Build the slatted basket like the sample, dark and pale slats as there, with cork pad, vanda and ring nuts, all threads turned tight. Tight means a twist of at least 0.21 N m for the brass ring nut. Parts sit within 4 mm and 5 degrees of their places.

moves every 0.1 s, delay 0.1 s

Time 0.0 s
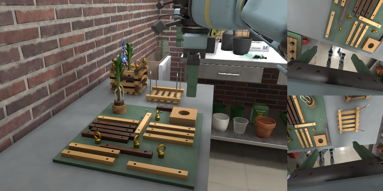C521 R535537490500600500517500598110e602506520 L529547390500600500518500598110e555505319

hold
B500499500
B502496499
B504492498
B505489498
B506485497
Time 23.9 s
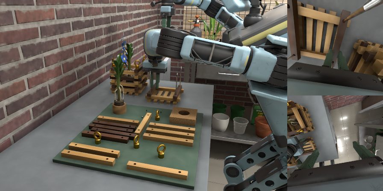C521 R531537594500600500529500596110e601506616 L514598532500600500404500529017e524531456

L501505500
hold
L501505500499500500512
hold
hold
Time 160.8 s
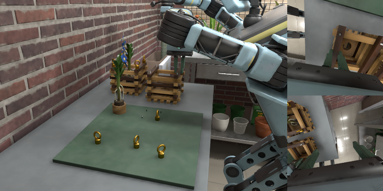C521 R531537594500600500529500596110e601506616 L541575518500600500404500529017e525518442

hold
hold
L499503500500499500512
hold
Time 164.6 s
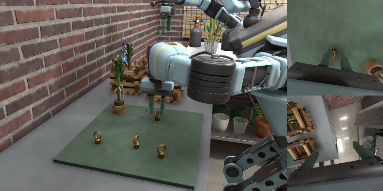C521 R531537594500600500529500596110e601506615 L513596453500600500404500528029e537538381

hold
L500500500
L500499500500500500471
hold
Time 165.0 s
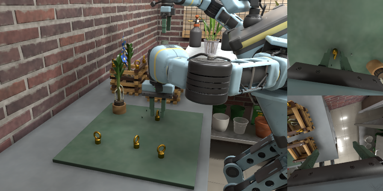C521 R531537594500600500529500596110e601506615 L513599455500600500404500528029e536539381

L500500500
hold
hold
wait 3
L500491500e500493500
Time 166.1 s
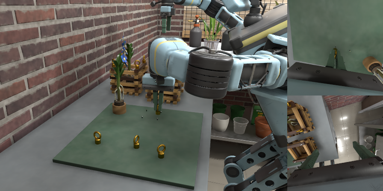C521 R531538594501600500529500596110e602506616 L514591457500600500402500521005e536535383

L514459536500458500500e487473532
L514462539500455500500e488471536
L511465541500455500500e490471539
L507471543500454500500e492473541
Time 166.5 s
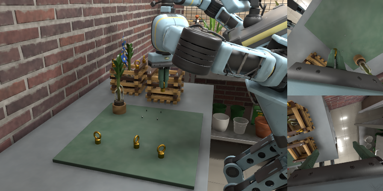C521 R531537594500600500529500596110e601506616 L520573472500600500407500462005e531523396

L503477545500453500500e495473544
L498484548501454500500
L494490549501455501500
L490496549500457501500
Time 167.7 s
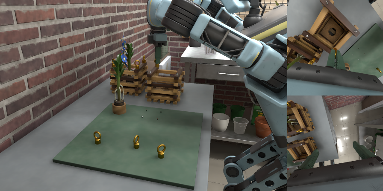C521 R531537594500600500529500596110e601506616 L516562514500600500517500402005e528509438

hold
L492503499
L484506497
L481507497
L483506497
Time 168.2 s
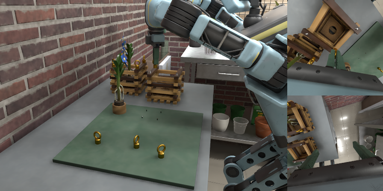C521 R531537594500600500529500596110e601506616 L513563513500600500517500401005e527510438

L490506498
L497506500
L501504501
L502502501
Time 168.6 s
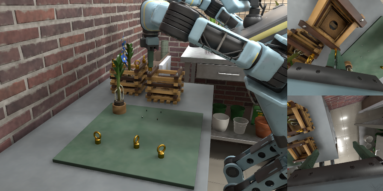C521 R531537594500600500529500596110e601506616 L508566512500600500517500401005e526512438

hold
L500502502
L499501502
L498500501
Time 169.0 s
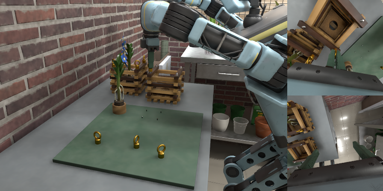C521 R531537594500600500529500596110e601506616 L508567513500600499517499401005e526512438

L498500499
hold
L500501498
L500501497e502495497
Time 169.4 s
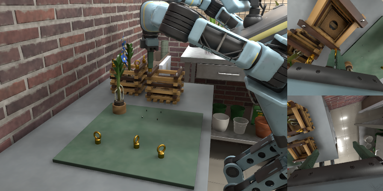C521 R531537594500600500529500596110e601506616 L508567513500600500517500401005e526513438

L501500498e502496498
L502500499
L502500501
L502500502500500500500
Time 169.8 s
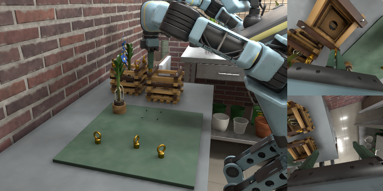C521 R531538594500600500529500596110e601506616 L508567512500600500517500401005e526512437

L501500502
L500501503
L499502501
L500502500
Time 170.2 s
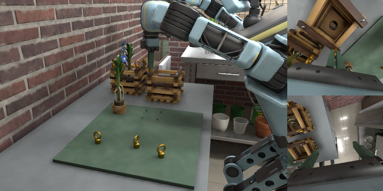C521 R531537594500600500529500596110e601506615 L508567513500600500517500401006e527512438

L500503499
L500503499
hold
hold
L500502499500525500500
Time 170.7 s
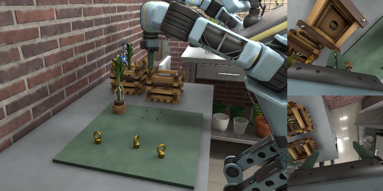C521 R531537594500600500529500596110e601506616 L508568513500600500517500401005e526512438

L500501499500550500500
L500501499500558500500
L500501500500560500500e496509500
L500501500500560500500
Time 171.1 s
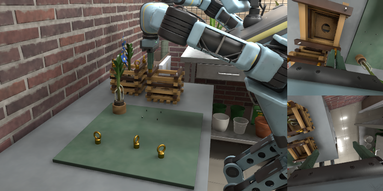C521 R531537594500600500529500596110e601506616 L508568513500600500460500408005e525516437

L500501500500560500500
L500501500500560500500
L500501500500560500500e497509500
L500501500500559500500
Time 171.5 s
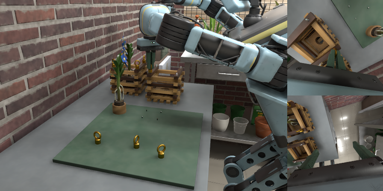C521 R531537594500600500529500596110e601506616 L508568512500600500403500474005e523520437

L501502500500560500500
L501502500500560500500e498506501
L501501501499560500500
L501501501499560500500
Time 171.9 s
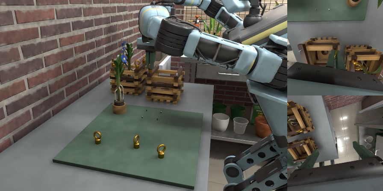C521 R531537594500600500529500596110e601506616 L508568512500600500420500559005e522523437

L501501500500556500534
L501501500500534500500
L501500500499512500500
hold
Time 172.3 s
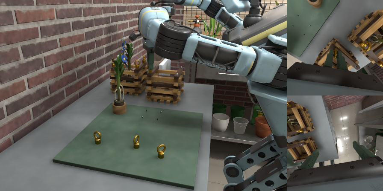C521 R531537594500600500529500596110e602506616 L508568513500600500481500598021e522526437

L500500500500500500500
hold
L500500500500496500500
L500500500500475500500
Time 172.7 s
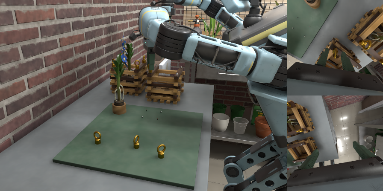C521 R531537594500600500529500596110e602506616 L508568513500600500483500599039e522526438

L500500500500453500500e502492500
L500499500500442500500
L500499500500441500500
L500499500500441500500
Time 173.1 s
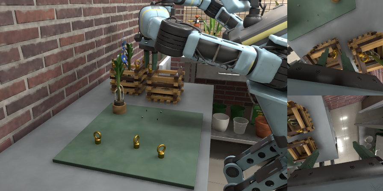C521 R531537594500600500529500596110e601506616 L508568513500600500431500572039e522523438

L499500500500440501500
L500500500500441501500e503490499
L500500500500440500500
L500499500501440500500
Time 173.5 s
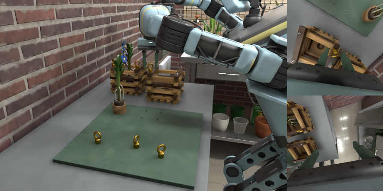C521 R531537594500600500529500596110e601506616 L508568513500600499400500491039e523520437

L500499500501441500500e504489499
L500499500500441500500
L500500500500441500487
L500500500500441500500
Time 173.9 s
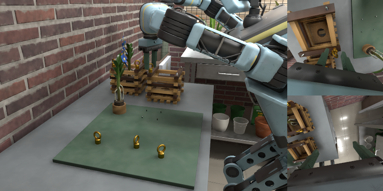C521 R531537594501600500529500596110e601506616 L508568513500600500445500416039e525516437

L500500500500445500462
L500500500500465500500
hold
hold
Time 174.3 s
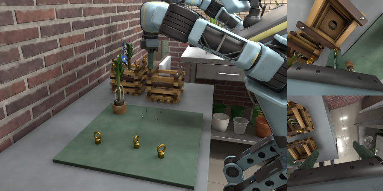C521 R531537594500600500529500596110e601506615 L508568513500600500516500401006e526513437

L500500500500504500500
L500500500500525500500
L500501500500547500500e497506500
L500501500500557500500
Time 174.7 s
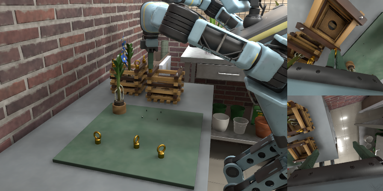C521 R531537594500600500529500596110e601506615 L508568513500600500502500400005e526514437

L500501500500560500500
L500501500500560500500
L500501500500560500500
L500501500500560500500e498506500
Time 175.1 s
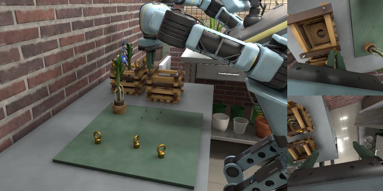C521 R531537594500600500529500596110e601506616 L508568513500600500432500427005e524518437

L500501500500560500500
L500501500500559500500
L500501500500560500500
L500501500500559500500
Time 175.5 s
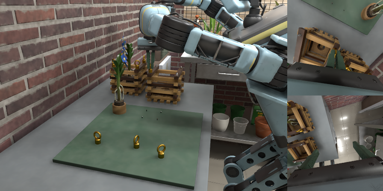C521 R531537594500600500529500596110e601506616 L508568513500600500402500519005e523521437

L500501500500559500500
L500501500499560500500e499505501
L500500500499556500500
L500500500500534500500
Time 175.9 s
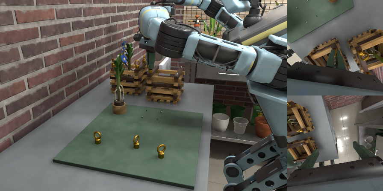C521 R531537594500600500529500596110e601506616 L508568513500600500454500589005e522524438

L500500500500512500500
hold
hold
L500500500500500500534
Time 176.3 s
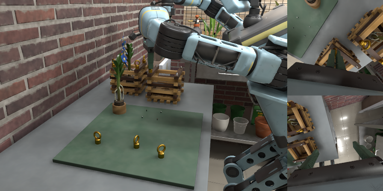C521 R531537594500600500529500596110e601506615 L508568513500600500483500598005e522525438

hold
hold
hold
L500500500500496500500
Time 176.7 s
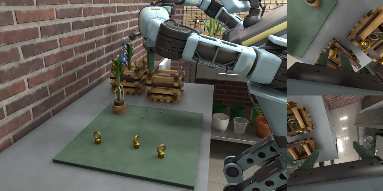C521 R531537594500600500529500596110e601506615 L508568513500600500483500599040e522525438

L500500500500475500500
L500500500500453500500
L500500500500443500500e502492499
L500500500500441500500
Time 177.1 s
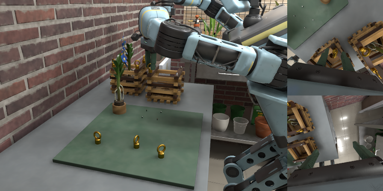C521 R531537594500600500529500596110e601506615 L508568513500600500449500586039e522525438

L500499500500440500500
L500500500500440500500
L500500500500441501500e503491499
L500500500500441501500
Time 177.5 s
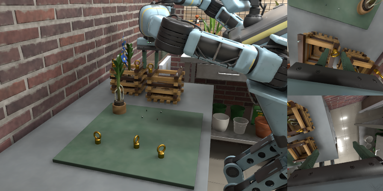C521 R531537594500600500529500596110e601506616 L508568513500600500401500513039e523521437

L500500500500440500500
L500500500500440500500e504489500
L500500500500441500500
L500499500500441500487
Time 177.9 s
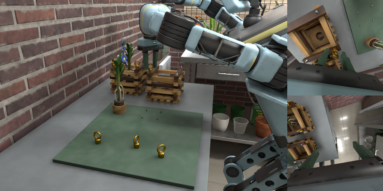C521 R531537594500600500529500596110e601506616 L508568513500600500428500431039e524517437

L500500500500440500500
L500500500500445501466e505488500
L500500500500466501500
hold
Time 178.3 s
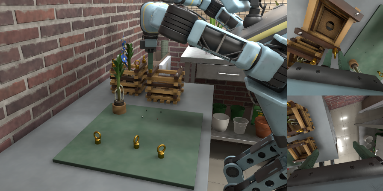C521 R531537594500600500529500596110e601506616 L508568513500600500498500400020e526513438

hold
L500500500500504500500
L500501500500525499500
L500501500500547499500
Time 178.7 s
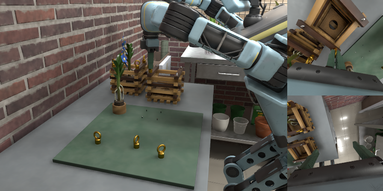C521 R531537594500600500529500596110e601506616 L508568513499600500515500401006e526512438

L500501500500558499500
L500502500500559499500
L500502500500560500500e497508500
L500502500499560500500
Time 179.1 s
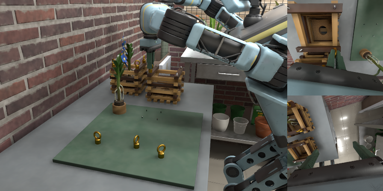C521 R531537594500600500529500596110e601506616 L508568513500600500440500420005e524517437

L500502500499559500500
L500502500499559499500
L500502500499559499500
L500502500499560500500e498507500
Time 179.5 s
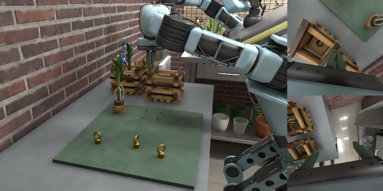C521 R531537594500600500529500596110e601506616 L508568513500600500400500496006e523521437

L500502500500560500500
L500502500499560500500
L500501500499560500500
L500501500500555500534
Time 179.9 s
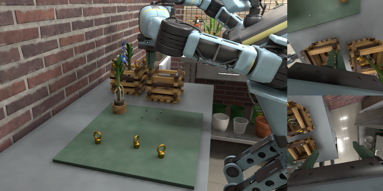C521 R531537594500600500529500596110e601506616 L508568513500600500427500568005e522524438

L500501500500535500500
hold
hold
hold
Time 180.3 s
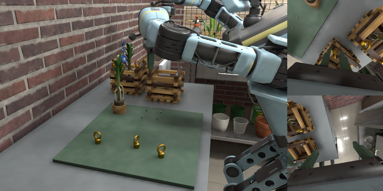C521 R531537594500600500529500596110e601506616 L508568513500600500483500599035e521526438

hold
L500500500500496500500e501495501
L500499500500475500500
L500499500500453500500
